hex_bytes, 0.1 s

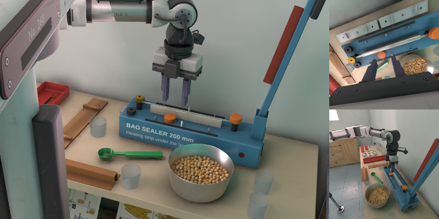R 64 570 990, 2 100 0, 92 -1 -39, 40. Base. Camera 710, 3 52 85, 100 -7 0

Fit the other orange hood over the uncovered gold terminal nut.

7F97EE8547FF7EF7C7A33800800800
